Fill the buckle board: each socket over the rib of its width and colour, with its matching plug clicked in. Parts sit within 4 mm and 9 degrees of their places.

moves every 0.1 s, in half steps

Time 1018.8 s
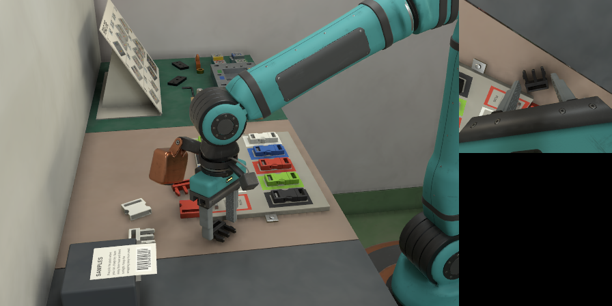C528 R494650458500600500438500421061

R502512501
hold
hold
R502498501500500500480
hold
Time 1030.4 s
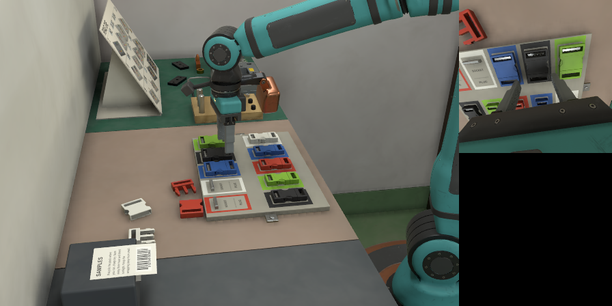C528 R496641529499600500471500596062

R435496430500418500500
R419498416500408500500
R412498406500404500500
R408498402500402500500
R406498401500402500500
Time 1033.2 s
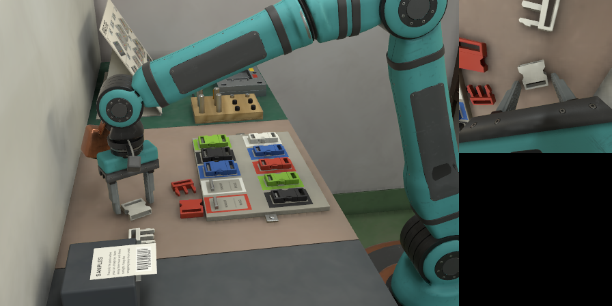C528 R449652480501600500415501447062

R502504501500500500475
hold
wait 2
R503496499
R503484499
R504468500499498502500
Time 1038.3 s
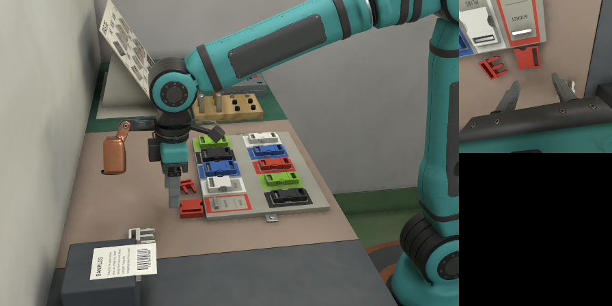C528 R468641471493600499521501402064

R407500393495490511500
R430502416496492509500
R451508443497496507500
R474514469498498505500
R489518486
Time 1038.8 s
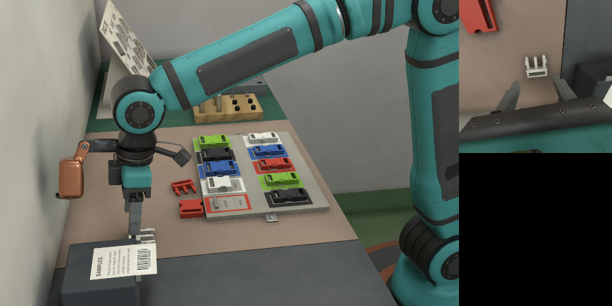C528 R453643453487599497526500403064

R497514497
hold
R502500501
hold
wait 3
R503498503
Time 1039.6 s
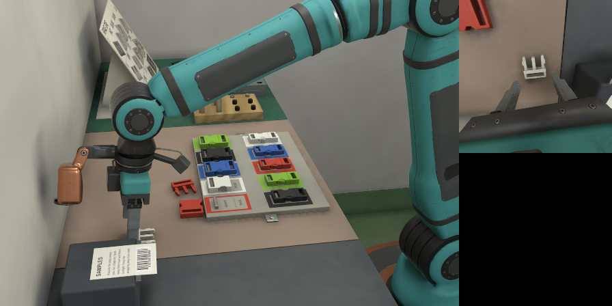C528 R452645453487599496526500403064

hold
hold
hold
R500502500
R500508500
R502520501
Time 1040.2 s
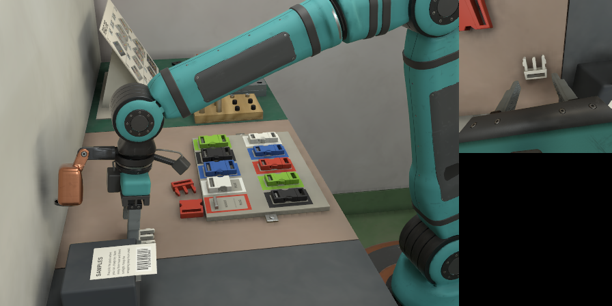C528 R452646453487599496526500403064

R503530499
R503530499
R502522501
R502510501
R502502501500500500467
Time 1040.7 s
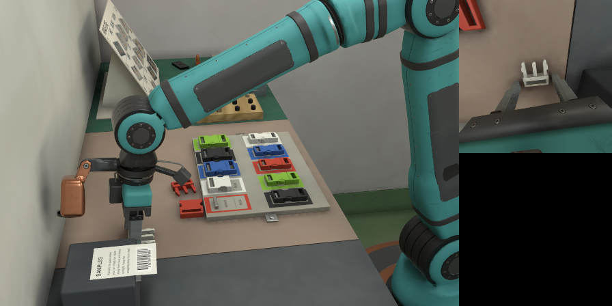C528 R452652453487599496526500403064

hold
hold
hold
hold
R502486501
R502470501
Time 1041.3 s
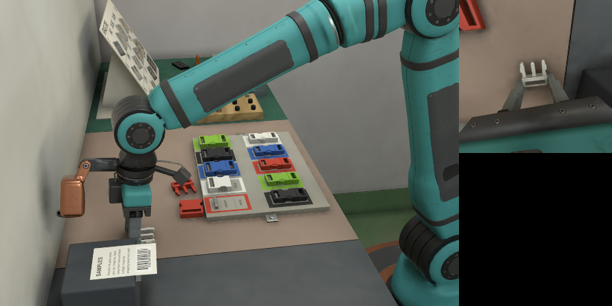C528 R452651453487599496526500403047

R505444504499506502500
R510426507499518502500
R521436516500540500500
R535458524500560500500
R549484537502580501500
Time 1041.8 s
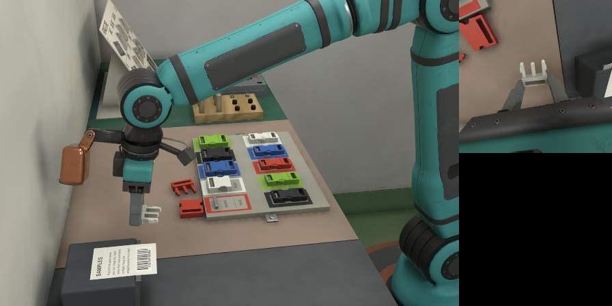C528 R456639456486599500500499400047

R563492545502590501500
R569498551501596498500
R570496553500596500500
R570498553500598500500
R572498554503598499500
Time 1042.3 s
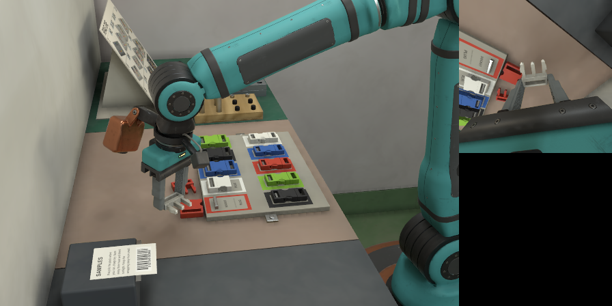C528 R471639467489599509432499426047

R573498552501598498500
R572498554501596498500
R572498554500596500500
R572498554501598498500
R573498552501598498500
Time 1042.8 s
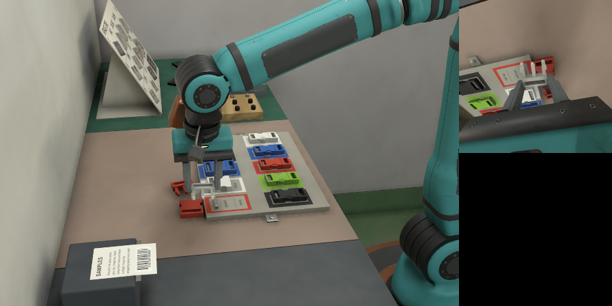C528 R487639479498599513400499493047

R572498554501598498500
R572498554501598498500
R572498554501598498500
R572498554501598498500
R571496551500596500500
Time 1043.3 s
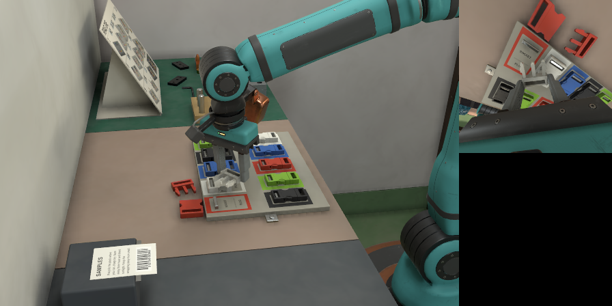C528 R502639491508599511423500563047

R566498549500594500500
R558500541500590500500
R544512533501574498500
R531524523501556498500
R518530513501532498500
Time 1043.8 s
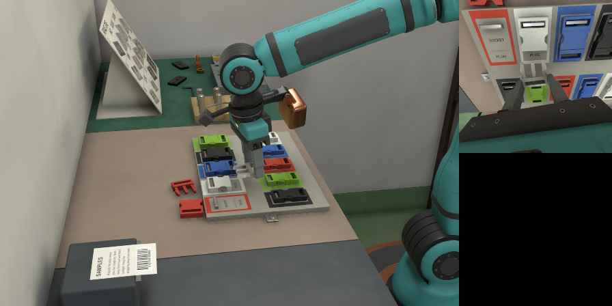C528 R513642499513599504471500596047

R508526506
R502514501
hold
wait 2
R502502501499502502500
R500506500
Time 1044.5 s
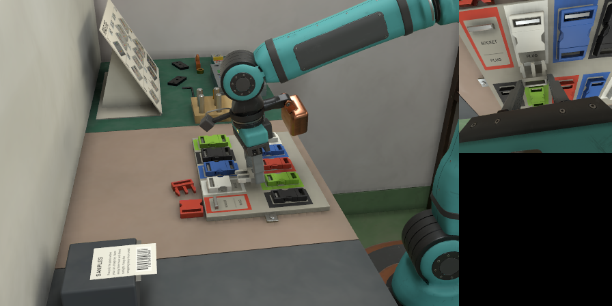C528 R513645500513599504474500597047

R498512499
R496516498
R492516499500502500500
R490512498
R486506498
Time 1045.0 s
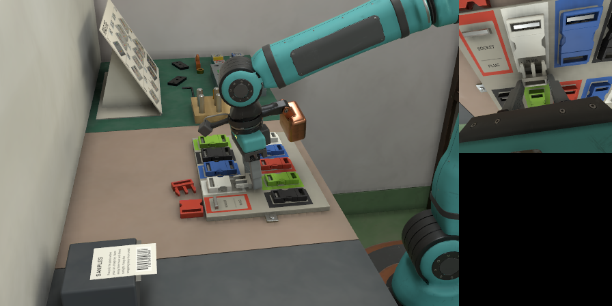C528 R512648500513599504476500597047

R484500497
R477498497
R473498497
R471498496
R471498496
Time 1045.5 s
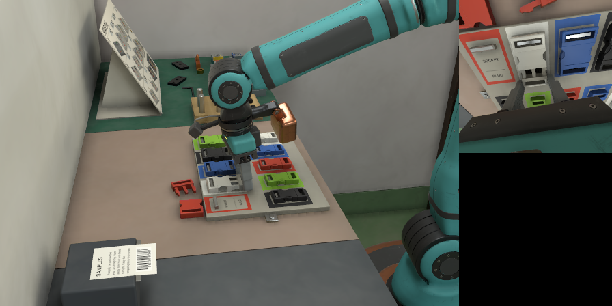C528 R506649499513599504476500597047

R471498496
R475498498
R483500499
R492498499499500502500
R500500500
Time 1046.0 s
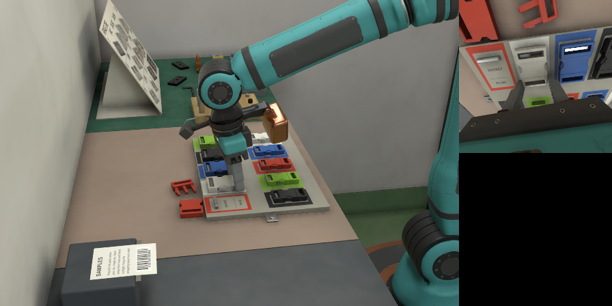C528 R503649498514599504476500597047

R506498501
R508498501
R508498501
hold
hold
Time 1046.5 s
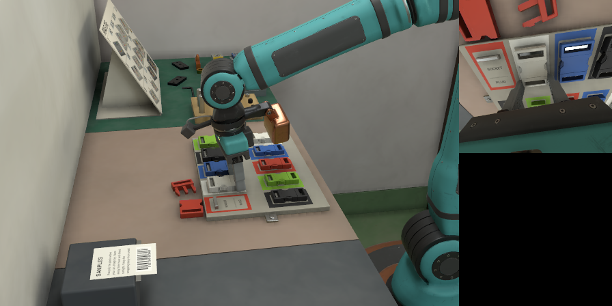C528 R503649498513599503476500597047

R504498500500500500510
hold
hold
hold
R502496501
R502486501
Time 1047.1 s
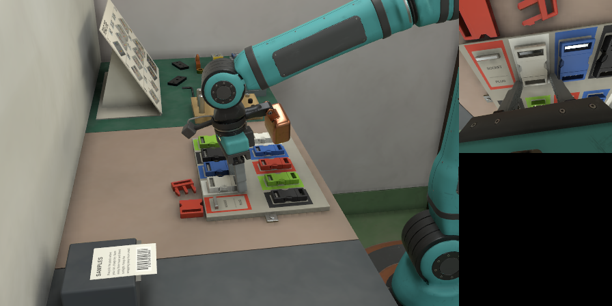C528 R504649498513599503476500597057

R502474501
R501462498500494500500
R499458497500484500507
R494468493499464502500
R490482489498444504500
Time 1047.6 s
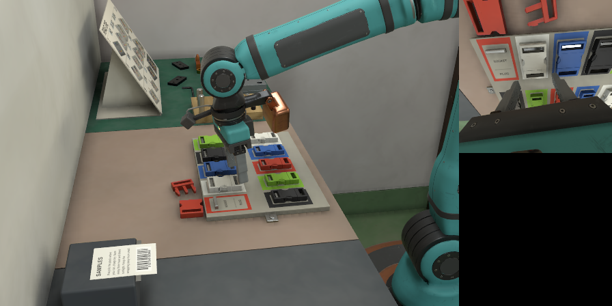C528 R503642498513599504467500594064

R483494484498426504500
R478498479498414504500
R475498478498408504500
R473498477496406505500
R473496477497406503500
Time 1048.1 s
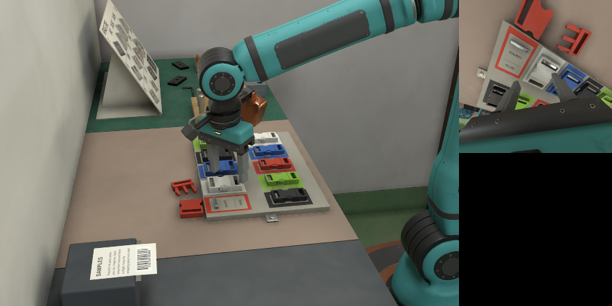C528 R498641494506599508417500555064

R473498477497406503500
R473498477497406503500
R474498475495406502500
R474498475495406502500
R474498475496406500500
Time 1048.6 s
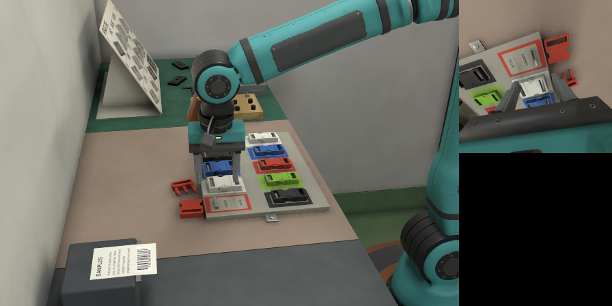C528 R492641488499600507401500486064

R473498477496406500500
R473496477496406498500
R473498477496406498500
R473498477496406498500
R472498474496406498500
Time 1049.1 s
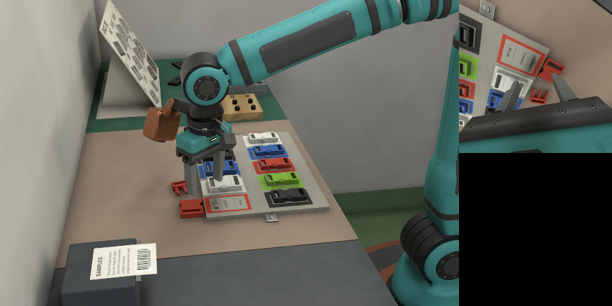C528 R485641483497600502436500423064

R474496475496406498500
R475498478499408497500
R479500482499414497500
R484504486499430497500
R491510491499450497500
